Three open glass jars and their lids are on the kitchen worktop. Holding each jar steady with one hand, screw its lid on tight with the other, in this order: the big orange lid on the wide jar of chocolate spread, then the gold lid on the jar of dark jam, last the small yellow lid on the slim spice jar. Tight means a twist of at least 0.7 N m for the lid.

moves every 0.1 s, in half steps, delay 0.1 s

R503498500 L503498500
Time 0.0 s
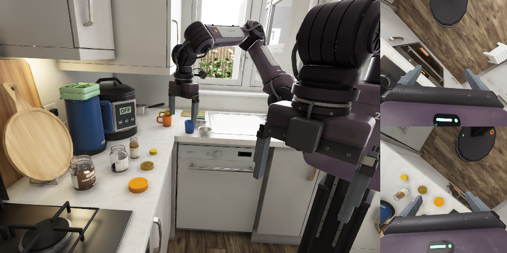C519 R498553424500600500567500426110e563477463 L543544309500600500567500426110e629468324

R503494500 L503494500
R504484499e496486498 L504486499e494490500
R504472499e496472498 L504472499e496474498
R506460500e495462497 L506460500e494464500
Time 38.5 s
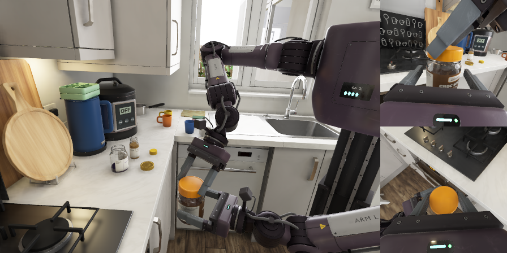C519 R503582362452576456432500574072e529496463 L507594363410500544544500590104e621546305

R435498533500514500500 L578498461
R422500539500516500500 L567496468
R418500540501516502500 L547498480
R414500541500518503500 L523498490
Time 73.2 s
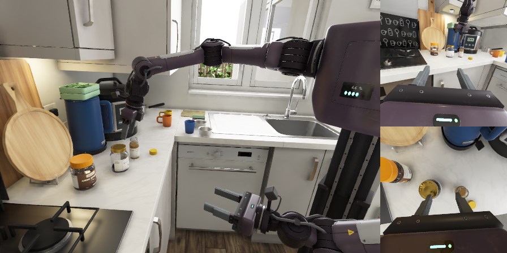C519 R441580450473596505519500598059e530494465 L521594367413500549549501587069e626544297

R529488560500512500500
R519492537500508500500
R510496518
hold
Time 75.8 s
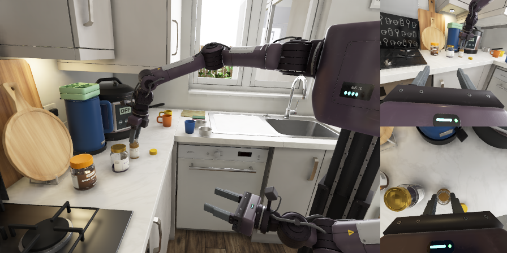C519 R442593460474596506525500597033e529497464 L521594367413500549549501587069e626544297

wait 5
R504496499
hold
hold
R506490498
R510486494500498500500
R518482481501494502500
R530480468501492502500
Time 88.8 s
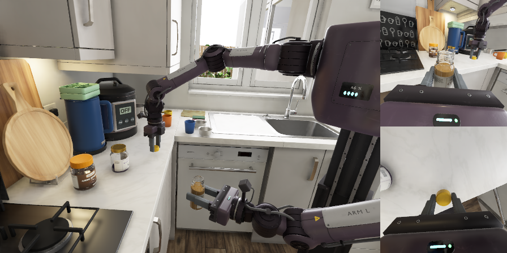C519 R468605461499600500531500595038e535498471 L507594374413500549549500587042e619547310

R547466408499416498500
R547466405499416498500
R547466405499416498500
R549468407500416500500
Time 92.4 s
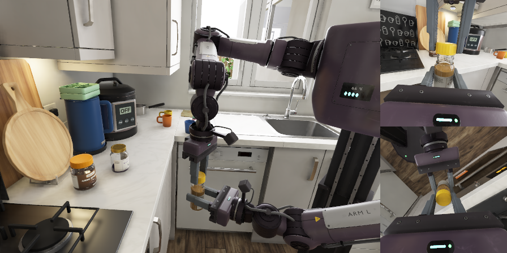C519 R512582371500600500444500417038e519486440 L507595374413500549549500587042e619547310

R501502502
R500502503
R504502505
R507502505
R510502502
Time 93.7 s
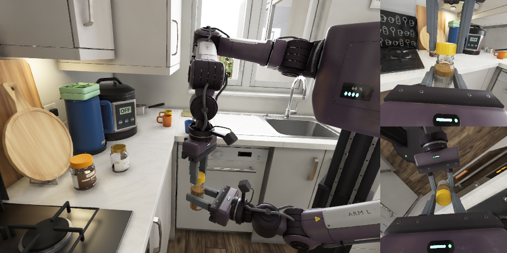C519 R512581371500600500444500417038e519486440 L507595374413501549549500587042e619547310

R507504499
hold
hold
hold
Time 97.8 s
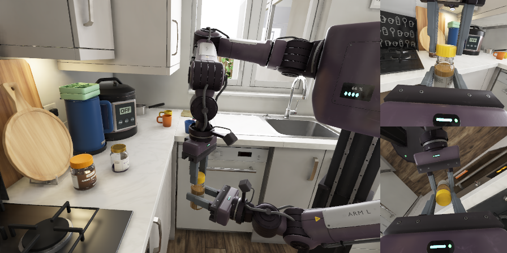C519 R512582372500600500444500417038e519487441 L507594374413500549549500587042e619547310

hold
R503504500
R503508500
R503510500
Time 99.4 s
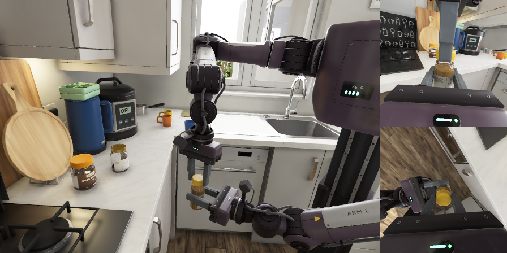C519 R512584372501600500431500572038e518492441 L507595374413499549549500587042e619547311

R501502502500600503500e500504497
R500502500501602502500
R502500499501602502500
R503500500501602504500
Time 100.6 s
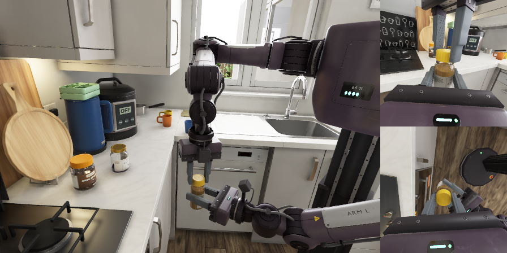C519 R512585372500600499600500501038e519494442 L507594374413499549549500587042e619547311

R501500502501600502500e499490490
R501498502501600502500
R503498500501598502500
R503500500501584502500
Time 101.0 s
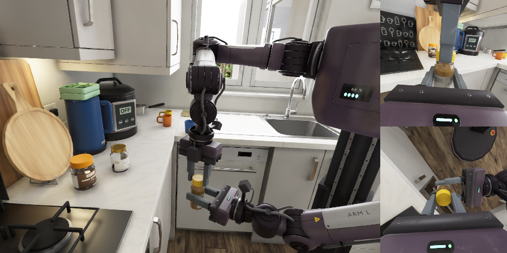C519 R512585372500600500574500433038e519494442 L507594375414499551551500586043e618547310

R503500500500564500500e499498493
R503498500500538500500
L503496500500496500460
hold
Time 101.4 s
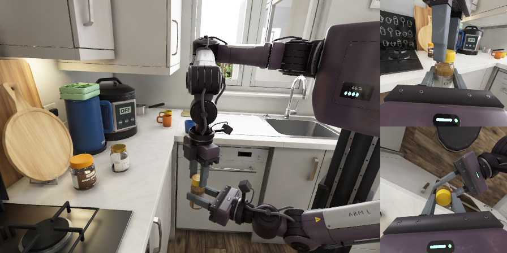C519 R512585372500600500553500415038e518494441 L508594375414500551551500586041e618546310

hold
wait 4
L502498499498494501528
hold
hold
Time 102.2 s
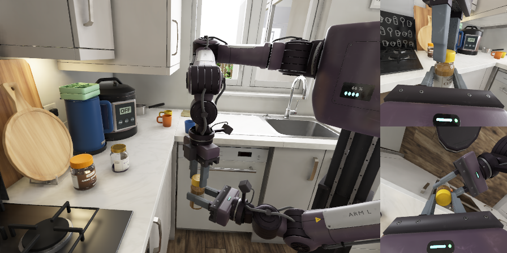C519 R512585372499600500553500415038e518494441 L507594374414500551551500586042e618547310

hold
R503498500 L503498500
hold
hold
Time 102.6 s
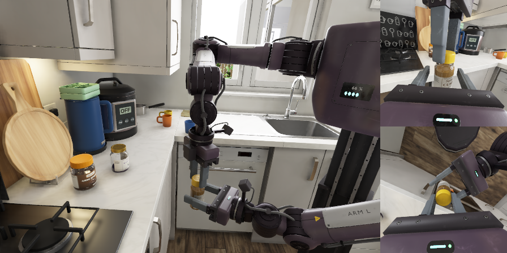C519 R512585372500600500551500414038e518494441 L507594374413500549549500587069e619547310

hold
L516498491
R501496502 L531498484
R496498511500504500500 L549498473
R486498526500506500500 L560498469
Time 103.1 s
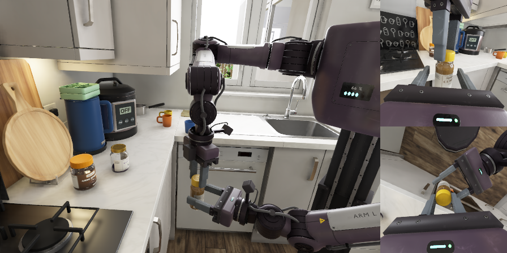C519 R511585372500600500551500414038e519494442 L511594372413500549549500587069e622546304

R470500548500510500500 L553498472
R457500564500514500500 L535498483
R448502575500516500500 L517500493
R445502577501516502500
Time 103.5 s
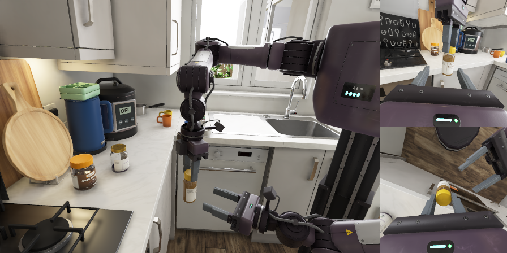C519 R503585384500600500543500410038e523495453 L521594366413500549549501587069e626545297

R445502577501516502500 L503498500
R447502576500516500500
R448500577500518500500
R447500579501518502500
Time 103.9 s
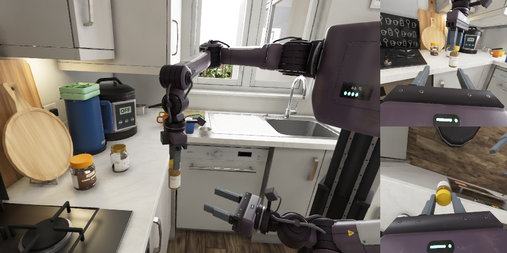C519 R490587401501600500531500405038e528496462 L521594366413500549549501587069e627545297

R447502579501516502500
R447502579500516503500
R445502577500518503500
R447500579500518500500
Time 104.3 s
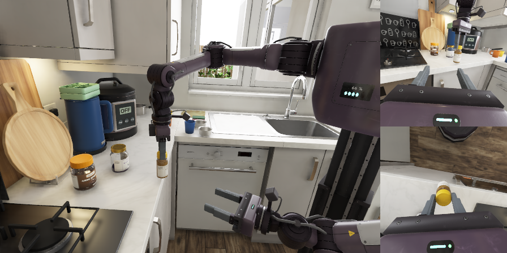C519 R477588419500600500518500402038e530497466 L521594366413500549549501587069e627545297

R447500576500516500500e492494491
R447502576501516502500
R447500576501516502500
R448500577501518502500
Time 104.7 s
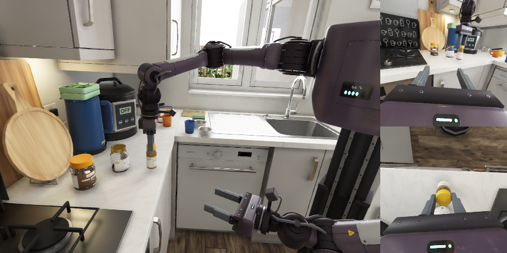C519 R464589436500600500505500400038e529496463 L521594366413500549549501587069e627545298

R447500576501516502500
R450502573500516500500
R457504567501514502500e460518424
R465506557501512502500e464530407
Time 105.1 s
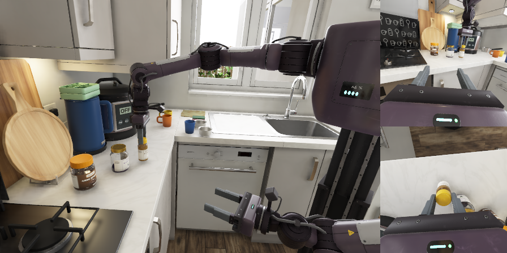C519 R452590453501600499492499400038e522499451 L521594367413500549549501587069e627545298

R476506537501510502500e473540415
R488506516503504503525e484540442
R501506507
R508504503
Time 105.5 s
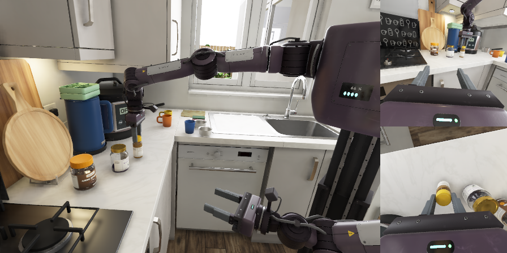C519 R446593460500600500487500401038e518505439 L521594366413500549549500587069e627545297

R508502501
hold
hold
hold
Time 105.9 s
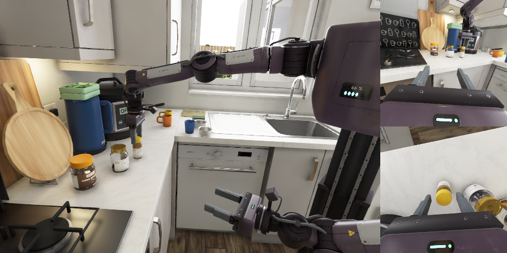C519 R446594460500600500487500401063e518506438 L521594367413500549549501587069e627545297

hold
R510486499
R513472499
R521458497500502500500e509458540
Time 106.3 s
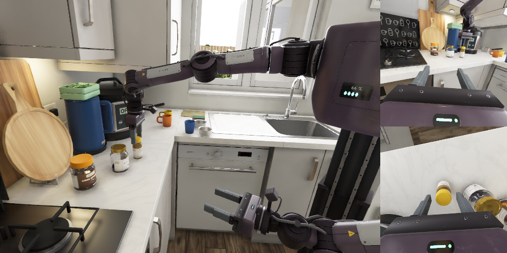C519 R446592460500600500487500401063e519504440 L521594366413500549549500587069e627545297

R536446492e524442580
R550442488e540452595
R556448485
R548462485
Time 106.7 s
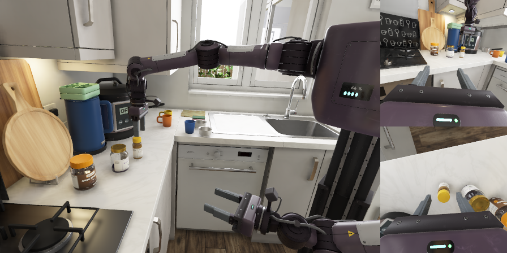C519 R453581459499600500486500401063e527494461 L521594367413500549549501587069e627545297

R533476487499498498500
R519488491
hold
R506498500500500500500
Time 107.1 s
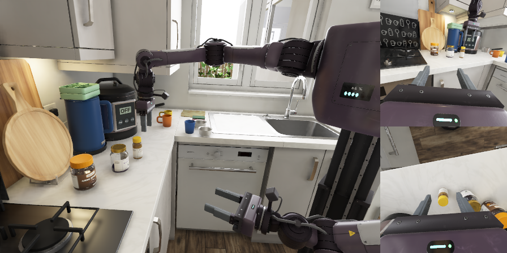C519 R458577457500600500487500401063e530494466 L521594366413500549549501587069e627545297

R506498500
hold
hold
hold
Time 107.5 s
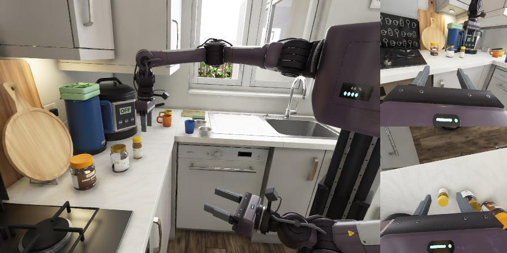C519 R458577457500600500487500401063e531494466 L521594367413500549549501587069e627545297

hold
hold
hold
hold
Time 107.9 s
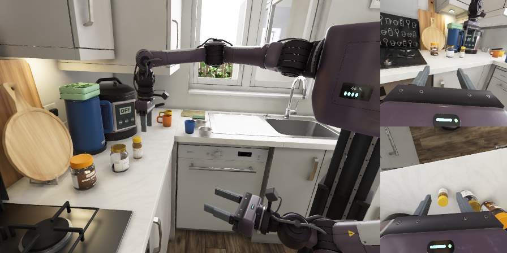C519 R458577457500600500487500401063e531494466 L521594366413500549549500587069e627545297

hold
hold
hold
hold
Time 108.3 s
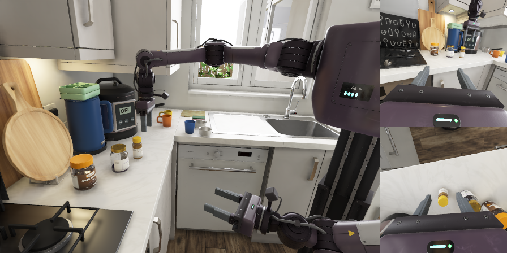C519 R458577457500600500487500401063e531494466 L521594367413500549549501587069e627545297

hold
hold
hold
hold
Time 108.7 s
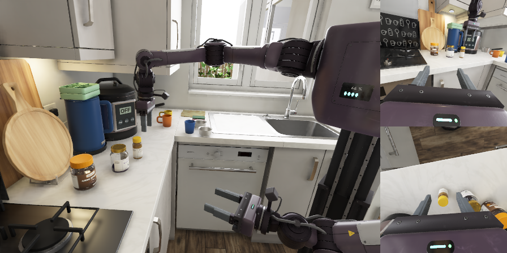C519 R458577457500600500487500401063e531494466 L521594366413500549549500587069e627545297

done
